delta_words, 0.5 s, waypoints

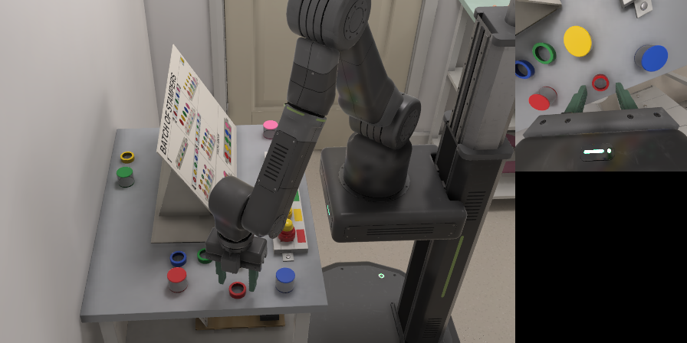R -38 973 777, 0 100 0, 96 0 -29, 54. Base. Camera 1013, 0 66 75, 100 0 0

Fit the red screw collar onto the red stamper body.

R right 1 down 24 away 2 tipaway 0 B500500500
